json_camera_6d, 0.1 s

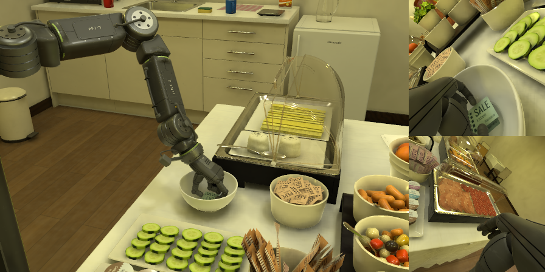R -399 58 608, 0 90 44, 44 40 -80, 81, tips 13 -10 103, 18 89 104, 3 90 105, -11 90 102, -24 88 86. L 14 163 1030, 1 90 44, -93 -15 33, 21, tips 14 -16 91, 14 -61 92, 5 -38 54, -8 -35 49, -18 -35 44. Camera 625, 0 -90 -44
{"right": {"position": [-0.399, 0.058, 0.608], "rotation": [0.897, -0.197, 0.395, 0.442, 0.397, -0.805], "gripper": 0.081, "thumb": [0.013, -0.010, 0.103], "index": [0.018, 0.089, 0.104], "middle": [0.003, 0.090, 0.105], "ring": [-0.011, 0.090, 0.102], "little": [-0.024, 0.088, 0.086]}, "left": {"position": [0.014, 0.163, 1.030], "rotation": [-0.362, 0.412, -0.836, -0.932, -0.153, 0.328], "gripper": 0.021, "thumb": [0.014, -0.016, 0.091], "index": [0.014, -0.061, 0.092], "middle": [0.005, -0.038, 0.054], "ring": [-0.008, -0.035, 0.049], "little": [-0.018, -0.035, 0.044]}}

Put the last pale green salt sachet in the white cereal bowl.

{"right": {"position": [-0.399, 0.058, 0.608], "rotation": [0.897, -0.198, 0.395, 0.442, 0.396, -0.805], "gripper": 0.081, "thumb": [0.013, -0.010, 0.103], "index": [0.018, 0.089, 0.104], "middle": [0.003, 0.090, 0.105], "ring": [-0.011, 0.090, 0.102], "little": [-0.024, 0.088, 0.086]}, "left": {"position": [0.014, 0.170, 1.034], "rotation": [-0.363, 0.410, -0.837, -0.932, -0.155, 0.328], "gripper": 0.006, "thumb": [0.013, -0.018, 0.090], "index": [0.014, -0.057, 0.091], "middle": [0.005, -0.038, 0.054], "ring": [-0.008, -0.035, 0.049], "little": [-0.018, -0.035, 0.044]}}
